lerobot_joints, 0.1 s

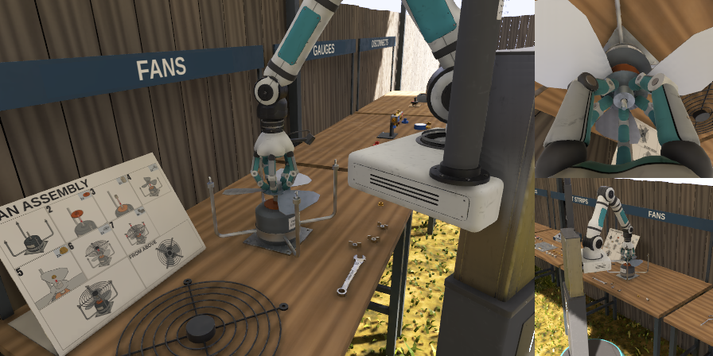R joints -34 19 126 0 34 -66, 405 235 164, 0 0 -100, -18 98 0, 36, tips 0 -26 146, 25 -9 146, 15 21 146, -16 21 146, -25 -8 146. Torso joints 791. Base. Camera -349 757 526, 78 -51 -35, -57 -82 -6
{"j1.pos": -34.2, "j2.pos": 19.5, "j3.pos": 126.1, "j4.pos": 0.0, "j5.pos": 34.3, "j6.pos": -66.3, "grip.pos": 23, "thumb_x.pos": 0.0, "thumb_y.pos": -26.0, "thumb_z.pos": 146.3, "index_x.pos": 24.8, "index_y.pos": -8.8, "index_z.pos": 146.3, "middle_x.pos": 15.4, "middle_y.pos": 20.6, "middle_z.pos": 146.2, "ring_x.pos": -15.9, "ring_y.pos": 21.3, "ring_z.pos": 146.1, "little_x.pos": -25.0, "little_y.pos": -8.4, "little_z.pos": 146.2, "t1.pos": 791.3, "forward.pos": 0.0, "left.pos": 0.0, "turn_left.pos": 0.0}

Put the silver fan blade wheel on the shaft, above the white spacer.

{"j1.pos": -34.2, "j2.pos": 19.3, "j3.pos": 126.1, "j4.pos": 0.0, "j5.pos": 34.5, "j6.pos": -66.2, "grip.pos": 24, "thumb_x.pos": 0.0, "thumb_y.pos": -26.5, "thumb_z.pos": 146.7, "index_x.pos": 25.3, "index_y.pos": -8.7, "index_z.pos": 146.9, "middle_x.pos": 16.1, "middle_y.pos": 22.0, "middle_z.pos": 146.7, "ring_x.pos": -16.3, "ring_y.pos": 22.2, "ring_z.pos": 146.7, "little_x.pos": -26.1, "little_y.pos": -8.9, "little_z.pos": 146.9, "t1.pos": 791.2, "forward.pos": -0.1, "left.pos": -0.2, "turn_left.pos": 0.0}
